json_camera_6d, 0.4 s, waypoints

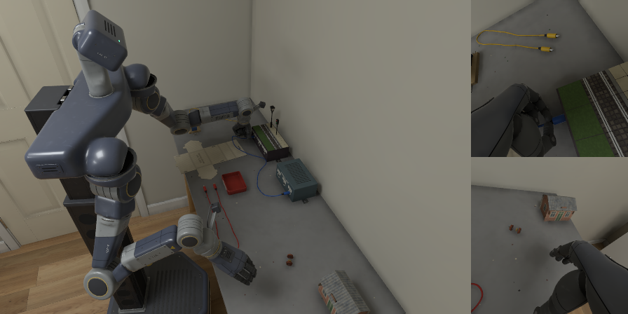R -2 328 994, 2 55 83, 93 29 -22, 96, tips 15 -12 123, 21 106 124, 4 106 125, -13 107 122, -28 104 102. L 64 -91 1637, 29 84 46, 45 31 -84, 0, tips 15 -39 107, 19 -52 109, 7 -45 63, -10 -43 56, -22 -42 51. Base. Camera 1020, -1 -76 -65
{"right": {"position": [-0.002, 0.328, 0.994], "rotation": [0.366, -0.781, 0.507, 0.930, 0.293, -0.220], "gripper": 0.096, "thumb": [0.015, -0.012, 0.123], "index": [0.021, 0.106, 0.124], "middle": [0.004, 0.106, 0.125], "ring": [-0.013, 0.107, 0.122], "little": [-0.028, 0.104, 0.102]}, "left": {"position": [0.064, -0.091, 1.637], "rotation": [0.845, -0.452, 0.286, 0.448, 0.309, -0.839], "gripper": 0.000, "thumb": [0.015, -0.039, 0.107], "index": [0.019, -0.052, 0.109], "middle": [0.007, -0.045, 0.063], "ring": [-0.010, -0.043, 0.056], "little": [-0.022, -0.042, 0.051]}, "base": [0.000, 0.000, 0.000]}

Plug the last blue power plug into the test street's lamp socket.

{"right": {"position": [-0.003, 0.328, 0.993], "rotation": [0.364, -0.784, 0.503, 0.931, 0.289, -0.224], "gripper": 0.096, "thumb": [0.015, -0.012, 0.123], "index": [0.021, 0.106, 0.124], "middle": [0.004, 0.106, 0.125], "ring": [-0.013, 0.107, 0.122], "little": [-0.028, 0.104, 0.102]}, "left": {"position": [0.061, -0.090, 1.635], "rotation": [0.851, -0.446, 0.279, 0.441, 0.316, -0.840], "gripper": 0.009, "thumb": [0.017, -0.028, 0.106], "index": [0.017, -0.066, 0.108], "middle": [0.007, -0.043, 0.074], "ring": [-0.010, -0.041, 0.066], "little": [-0.021, -0.040, 0.059]}, "base": [0.000, 0.000, 0.000]}
